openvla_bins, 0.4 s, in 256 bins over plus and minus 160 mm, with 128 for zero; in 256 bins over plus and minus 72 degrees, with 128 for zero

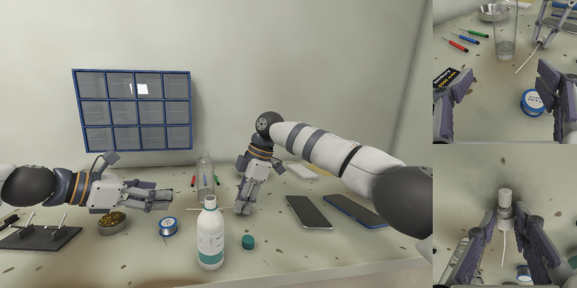R 70 167 494, -27 92 28, 13 32 -94, 27. L -151 124 446, 72 23 65, 62 18 -76, 86. Camera 306, 0 -97 -23

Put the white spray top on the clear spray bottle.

127 78 118 142 123 127 45 128 128 128 128 128 128 182
